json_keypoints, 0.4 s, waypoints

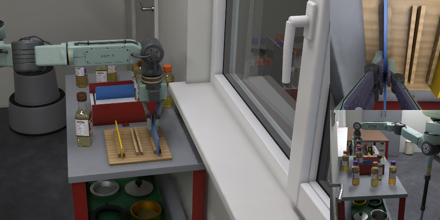R 640 -480 65, 0 0 -100, -97 25 0, 3. Base. Camera 61 -1822 816, 38 82 -43, 91 -42 0
{"arm": {"points": [640.2, -480.2, 184.6, 651.2, -482.9, 64.6, 628.9, -477.2, 64.6]}, "base": [0.0, 0.0, 0.000]}

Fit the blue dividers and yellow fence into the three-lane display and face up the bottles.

{"arm": {"points": [612.0, -451.2, 226.9, 622.4, -450.5, 106.9, 601.9, -452.4, 106.9]}, "base": [-0.1, 0.0, 0.000]}
